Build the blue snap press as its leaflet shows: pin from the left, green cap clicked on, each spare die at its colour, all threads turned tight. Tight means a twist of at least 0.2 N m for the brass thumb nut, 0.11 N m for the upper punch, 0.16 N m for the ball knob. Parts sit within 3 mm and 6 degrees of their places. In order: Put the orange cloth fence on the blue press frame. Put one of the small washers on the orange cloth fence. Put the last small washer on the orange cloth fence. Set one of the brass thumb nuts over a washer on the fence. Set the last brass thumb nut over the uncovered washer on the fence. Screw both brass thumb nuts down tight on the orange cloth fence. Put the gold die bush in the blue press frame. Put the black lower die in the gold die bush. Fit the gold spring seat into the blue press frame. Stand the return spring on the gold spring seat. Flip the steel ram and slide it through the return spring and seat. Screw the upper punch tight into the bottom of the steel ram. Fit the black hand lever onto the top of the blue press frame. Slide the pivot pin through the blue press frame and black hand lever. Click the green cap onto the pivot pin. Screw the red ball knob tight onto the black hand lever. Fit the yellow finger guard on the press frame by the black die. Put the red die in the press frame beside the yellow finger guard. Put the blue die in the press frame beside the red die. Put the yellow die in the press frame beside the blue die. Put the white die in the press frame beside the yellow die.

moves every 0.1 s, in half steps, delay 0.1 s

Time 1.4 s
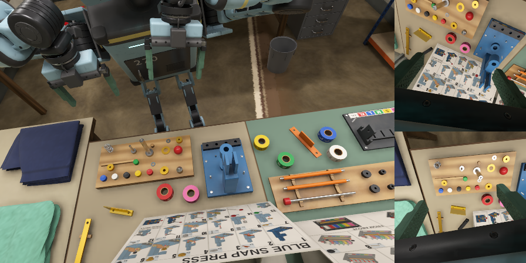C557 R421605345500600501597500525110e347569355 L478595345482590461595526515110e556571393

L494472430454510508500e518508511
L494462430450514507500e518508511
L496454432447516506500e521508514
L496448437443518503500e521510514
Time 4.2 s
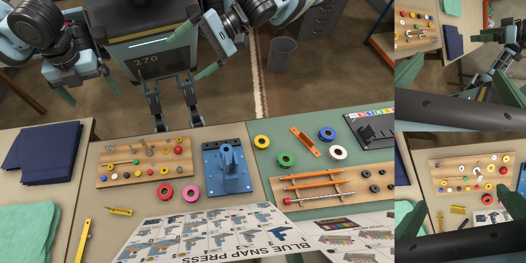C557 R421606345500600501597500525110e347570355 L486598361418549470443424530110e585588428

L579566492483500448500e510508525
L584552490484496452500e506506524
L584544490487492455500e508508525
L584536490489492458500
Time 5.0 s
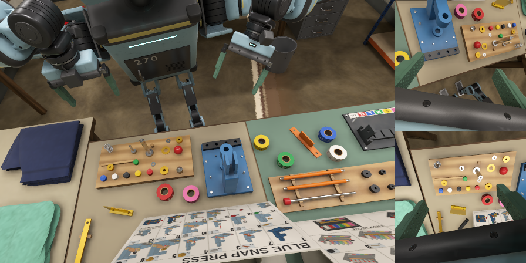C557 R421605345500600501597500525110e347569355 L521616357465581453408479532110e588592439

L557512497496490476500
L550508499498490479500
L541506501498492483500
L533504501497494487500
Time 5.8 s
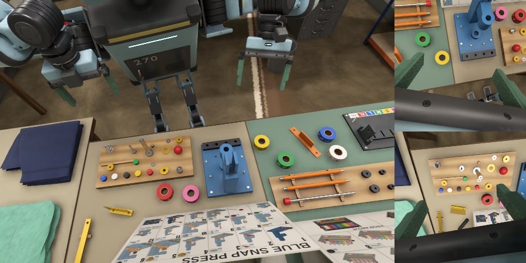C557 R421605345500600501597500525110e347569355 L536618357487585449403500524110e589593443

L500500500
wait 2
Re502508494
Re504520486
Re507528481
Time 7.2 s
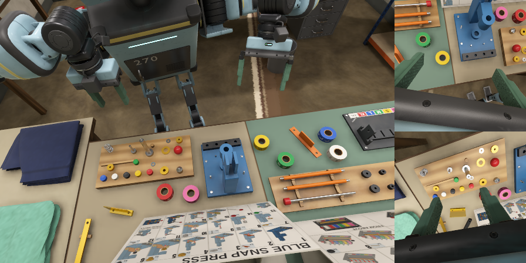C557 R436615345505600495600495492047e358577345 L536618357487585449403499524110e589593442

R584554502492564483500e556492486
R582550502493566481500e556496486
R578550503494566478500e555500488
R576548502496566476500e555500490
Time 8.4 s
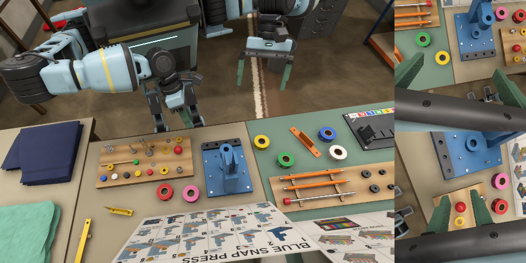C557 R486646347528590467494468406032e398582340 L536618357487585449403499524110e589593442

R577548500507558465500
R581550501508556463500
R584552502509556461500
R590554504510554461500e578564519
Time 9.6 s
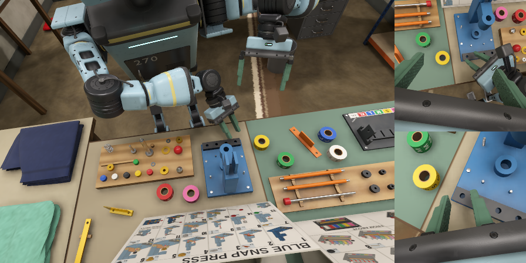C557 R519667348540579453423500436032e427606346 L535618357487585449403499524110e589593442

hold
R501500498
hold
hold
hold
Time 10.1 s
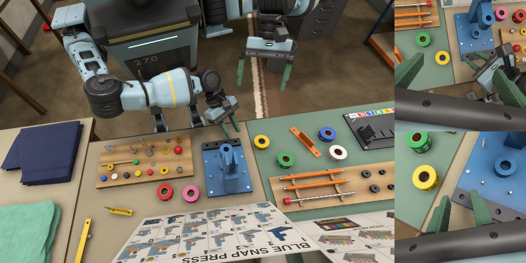C557 R519667348540579453424500436032e427606346 L536618357487585449403499524110e589593442

B500501500
B500504499
B499509498
B499513497
B499517496
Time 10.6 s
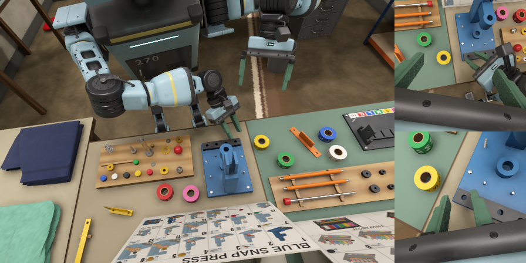C557 R522667349540579453423500436032e430606348 L538618357486585449403500525110e592593443

B498520495
B498524494
B498527493
B498530493
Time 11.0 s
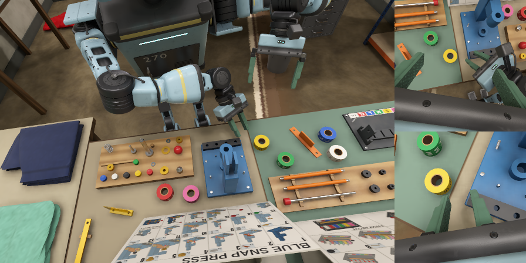C557 R530667350539579452422500437032e438606351 L546618359486585449404500527110e602593443

B497532492
B497534492
B497535491
B497537491
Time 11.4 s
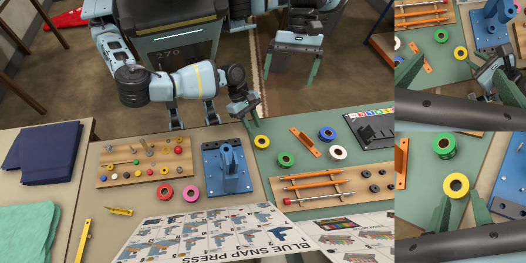C557 R541667353538579451421500439032e449606356 L558618361484585449404499529110e615593444

B497538491
B498538491
B498538491
B497538491
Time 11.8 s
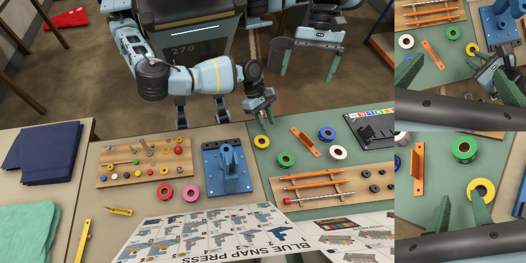C557 R554667355536579450419500441032e462606361 L571618363483585450405499532110e631593444

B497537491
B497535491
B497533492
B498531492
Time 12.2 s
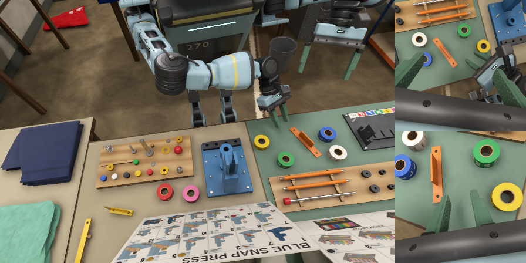C557 R567667358535579449417500444032e475606365 L584618365481585450406499534110e645593444

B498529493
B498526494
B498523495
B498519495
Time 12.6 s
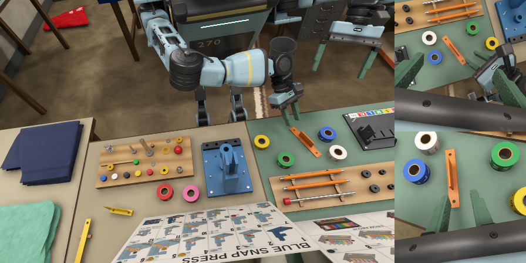C557 R576667359534579448416500445032e484606368 L593618366480585451407499536110e656593444

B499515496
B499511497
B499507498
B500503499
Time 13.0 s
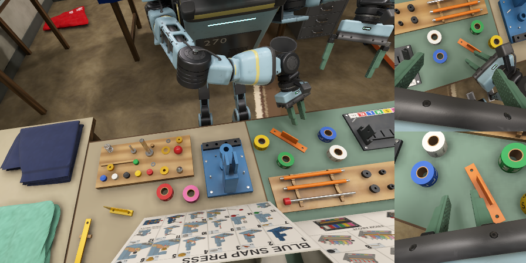C557 R580667359533579448416500446032e488606370 L597618366480585451407499537110e661593444

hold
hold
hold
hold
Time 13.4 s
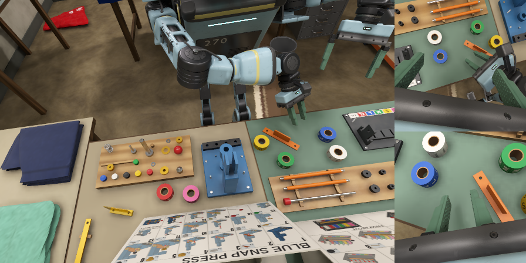C557 R580667359533579448416500446032e488606370 L597618366480585451407499537110e661593444

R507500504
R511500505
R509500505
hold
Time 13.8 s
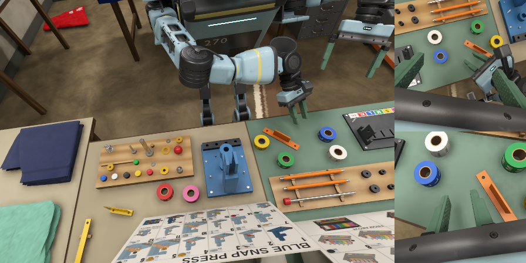C557 R582667360533579448416500446032e490606370 L597618366480585451407499537110e661593444

hold
hold
R494474498
R480448497 L498504499500500500474
R442448491 L489522495495502503500
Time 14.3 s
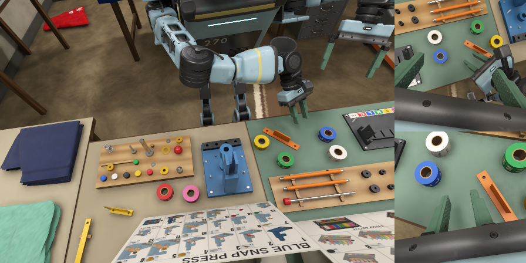C557 R581663360533579448416500446032e488603370 L597618366480585451407499537110e661593444

R404464486500502500500 L476546489490506506500
R382472483500504500500e393470475 L466572480485510510500
R381474482502504501500e391472483 L457588476477514515500
R381476482501506502500e382474491 L452596477472518517500e508544510
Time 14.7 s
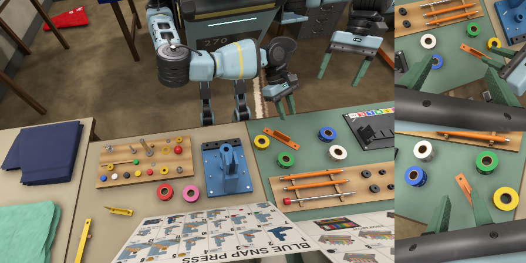C557 R560655357533578447415500447032e466597364 L591630363472579445409498542084e662600445

R382478483e384480500 L452596479470518519500e504538507
R387476482500504500500 L454590479469516516500
R392486485502506501500 L458586480471516515500
R400480485e401484521 L460578481473514515500
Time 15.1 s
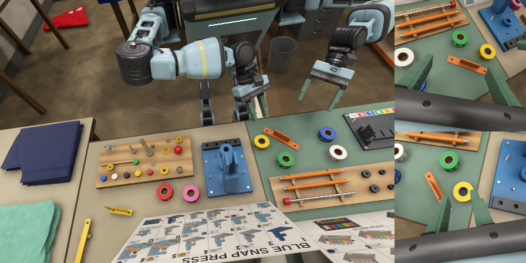C557 R535650353531579446413500450032e441594366 L581650358456561435416497554084e663608444

R406482489501504502500e403482528 L463576484475512514500
R409480490500506500500e406490533 L464570486478510511500
R409480492500506500500e408496539 L470556490485508508500e489566489
R408482494e409496546 L477542492490506506500e487570501
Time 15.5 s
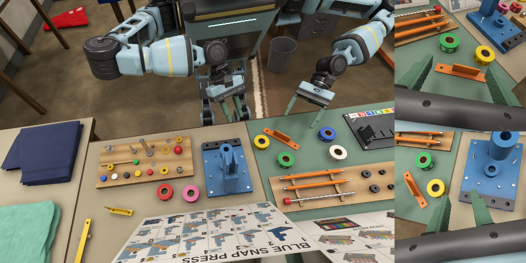C557 R515646350529579445411500454032e420592373 L573665355445546430421499562084e660621440

R405484499501504502500e408500556 L489530495493502502500e489560509
R394480502500506500500e400502572 L494516498
R385476504500506500500
R380476509500506500500
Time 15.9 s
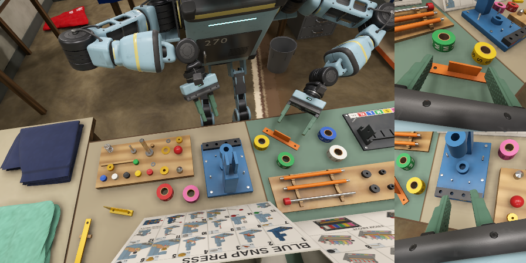C557 R493642350527579444410500457032e398593389 L570670354443542429423500563084e659629441

R378478513500506500500
R380478515499506502500
R381476518501506502500
R381476518502506501500
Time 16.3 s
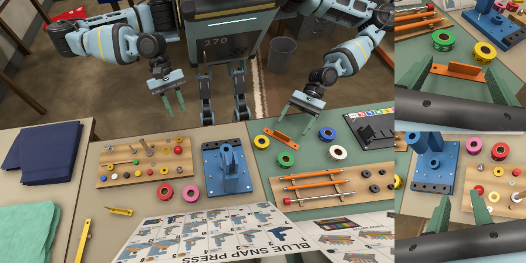C557 R466637353524579443408500460032e379600415 L570670354443542429422500563084e659629441

R379478517500506500500
R381478518500506500500
R381478518e487550610
R383478518499504502500e495554594
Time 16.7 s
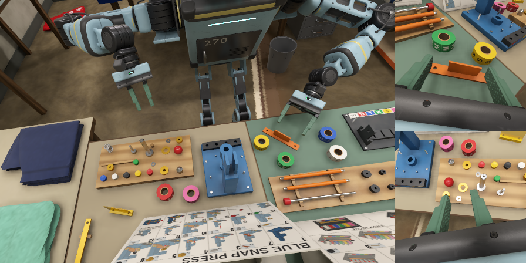C557 R440631357523579443407500464032e372610441 L570670354443542429422500563084e659629441

R392480516499504502500
R416484512
R444492508502502501500
R474496503
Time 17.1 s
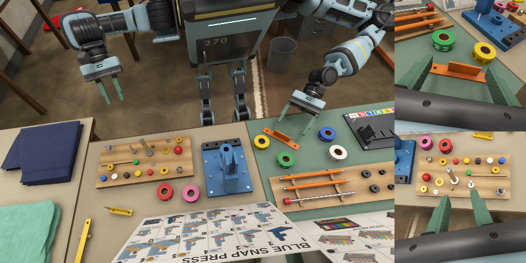C557 R419627360521578442406500465032e373617454 L570670354443542429422500563084e659629441

hold
hold
L488510499499500502500e492524498
L476522496e485546496
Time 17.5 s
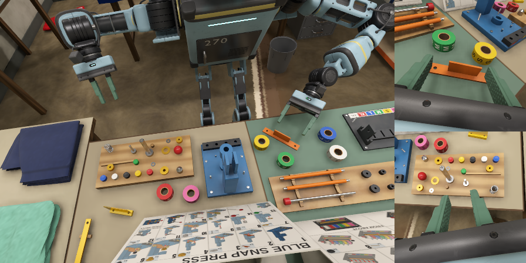C557 R418627361521579442406500466032e373617454 L570670354443542429422500563084e659631441

L473530493e479552492
L478532490e479546492
R500500500 L483532487e481540493
L487528488e485532494
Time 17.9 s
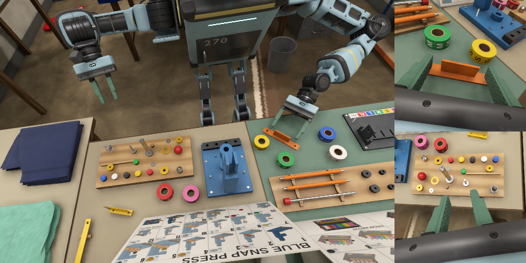C557 R418627361521579442406500466032e373617454 L565677352442541429422500563084e654641439

L494516492
hold
hold
L500500500500500500471
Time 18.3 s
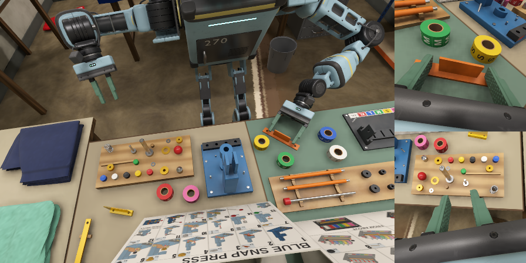C557 R418627361521579442406500466032e373617454 L564680351442541429422500563084e653643438

hold
hold
hold
hold
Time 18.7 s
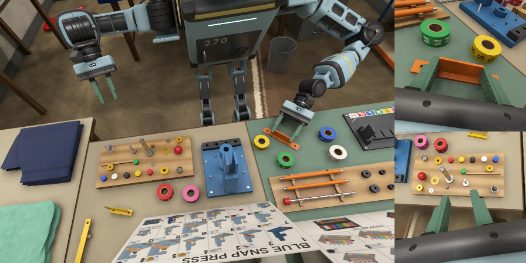C557 R418627361521579442406500466032e373617454 L564680351442541429422500563063e653643438

hold
L499474502500500500490e503494503
L499444502e507490506
L502416501500494500500e508486502
L502398499502486501500e507480489
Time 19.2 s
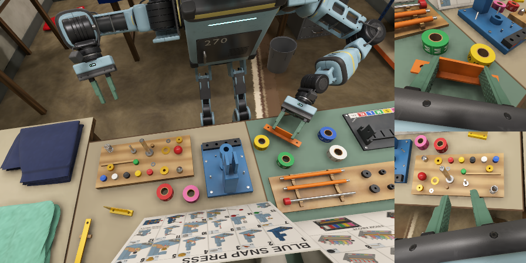C557 R418627361521579442406500466032e373617454 L564669351444541428421500562063e654641439

L502388499502482499500e502476478
L499386498502478499500e495478464
L482392499502476499500e477492438
L462406502502474499500e454508409
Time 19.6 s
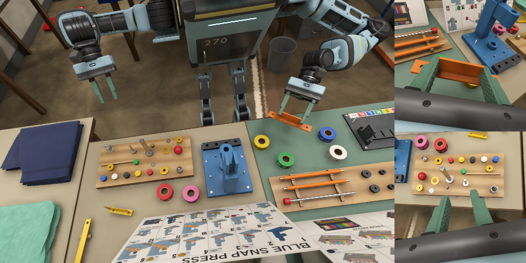C557 R418627361521579442406500466032e373617454 L563645351456543421412499548063e653637431

L432448504501472498500e417536384
L414492506501472498500e394542380
L431510502500478500500e421508410
L461512500498488499500e465468445
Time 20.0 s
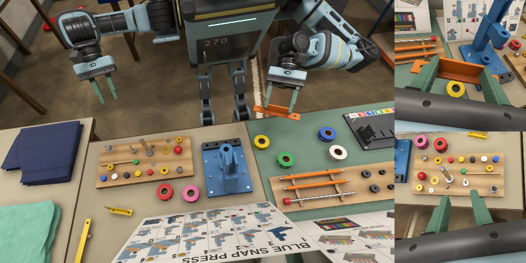C557 R417627360521579442406500466032e373617454 L548639351472544414405500531063e635642408

L473512499500494500500e492430454
L478510498500494500500e495394451
L485510496500492500500e490376454
L486512496500492500500e477398461
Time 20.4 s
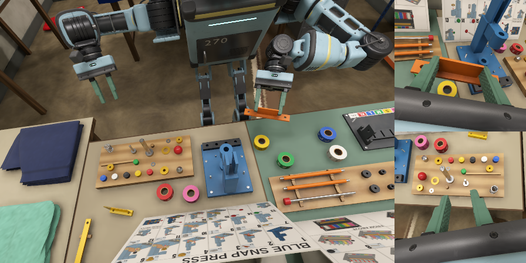C557 R418627360521579442406500466032e373617454 L543642351477543413403500526063e633622398

L486512496500494500500e472422467
L484512498502494499500e469450471
L482510497502494499500e463478475
L462522486500488500500e430486460
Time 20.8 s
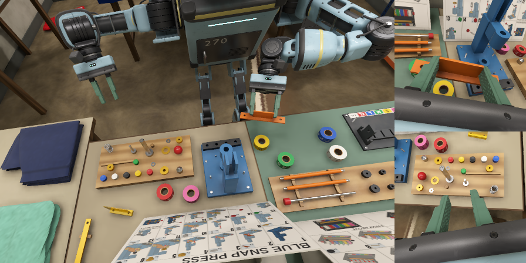C557 R418627361521579442406500466032e373617454 L540645350481544412402500521063e626610391

L438540469498478501500e387492442
L423554454498472499500e360492441
L424556444498472499500e359484455
L432552436496476501500e367478472
